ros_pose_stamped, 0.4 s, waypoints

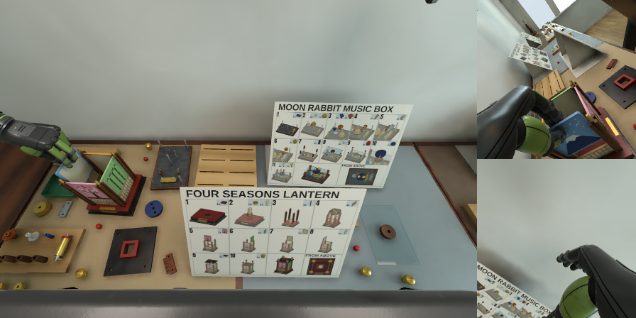R 530 -288 571, -1 0 -100, 100 0 -1, 96, tips 15 -12 123, 21 106 124, 4 106 125, -13 107 122, -28 104 102. L 415 480 206, -3 -19 -98, 2 98 -19, 0, tips 14 -39 124, 23 -53 125, 6 -54 125, -10 -43 56, -22 -42 51. Base. Head 0 55. Camera 96 1 682, 57 0 -82, 0 -100 0
right_pose: {position: {x: 0.5302, y: -0.2885, z: 0.5714}, orientation: {x: -0.707, y: -0.708, z: 0.003, w: 0.002}}
right_gripper: {position: 0.0960}
right_thumb: {thumb_x: 0.0150, thumb_y: -0.0121, thumb_z: 0.1231}
right_index: {index_x: 0.0211, index_y: 0.1057, index_z: 0.1242}
right_middle: {middle_x: 0.0040, middle_y: 0.1064, middle_z: 0.1253}
right_ring: {ring_x: -0.0125, ring_y: 0.1067, ring_z: 0.1216}
right_little: {little_x: -0.0281, little_y: 0.1044, little_z: 0.1022}
left_pose: {position: {x: 0.4153, y: 0.4797, z: 0.2055}, orientation: {x: -0.012, y: -0.995, z: 0.097, w: 0.013}}
left_gripper: {position: 0.0000}
left_thumb: {thumb_x: 0.0144, thumb_y: -0.0387, thumb_z: 0.1237}
left_index: {index_x: 0.0235, index_y: -0.0529, index_z: 0.1252}
left_middle: {middle_x: 0.0061, middle_y: -0.0537, middle_z: 0.1250}
left_ring: {ring_x: -0.0105, ring_y: -0.0430, ring_z: 0.0560}
left_little: {little_x: -0.0222, little_y: -0.0422, little_z: 0.0507}
base: {forward: 0.0000, left: 0.0000, turn_left: 0.000}
head: {pan: 0.001, tilt: 0.960}

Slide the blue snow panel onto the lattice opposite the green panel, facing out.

right_pose: {position: {x: 0.5296, y: -0.2891, z: 0.5715}, orientation: {x: -0.704, y: -0.710, z: 0.005, w: -0.002}}
right_thumb: {thumb_x: 0.0149, thumb_y: -0.0120, thumb_z: 0.1231}
right_index: {index_x: 0.0211, index_y: 0.1056, index_z: 0.1243}
right_middle: {middle_x: 0.0039, middle_y: 0.1063, middle_z: 0.1253}
right_ring: {ring_x: -0.0126, ring_y: 0.1067, ring_z: 0.1216}
left_pose: {position: {x: 0.4151, y: 0.4802, z: 0.1716}, orientation: {x: -0.016, y: -0.996, z: 0.092, w: 0.011}}
left_thumb: {thumb_x: 0.0149, thumb_y: -0.0514, thumb_z: 0.1188}
left_index: {index_x: 0.0223, index_y: -0.0475, index_z: 0.1232}
left_middle: {middle_x: 0.0062, middle_y: -0.0490, middle_z: 0.1226}
left_ring: {ring_x: -0.0098, ring_y: -0.0424, ring_z: 0.0559}
left_little: {little_x: -0.0218, little_y: -0.0422, little_z: 0.0507}
base: {forward: -0.0001, left: 0.0000, turn_left: 0.000}
head: {pan: -0.002, tilt: 0.958}
